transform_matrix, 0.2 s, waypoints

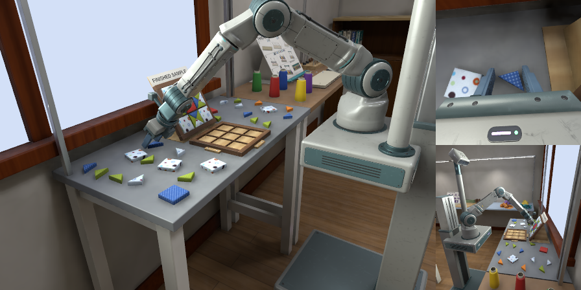R 643 397 860, 65 4 -76, 7 -100 0, 49. Base. Camera -170 1061 1300, 56 -72 -41, -80 -60 -4
matrix: 0.761 0.067 0.645 0.643 0.051 -0.998 0.043 0.397 0.647 0.000 -0.763 0.860; gripper: 0.049
base: 0.000 0.000 0.000

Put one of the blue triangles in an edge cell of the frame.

matrix: 0.804 0.175 0.568 0.629 0.142 -0.985 0.103 0.404 0.577 -0.002 -0.817 0.899; gripper: 0.043
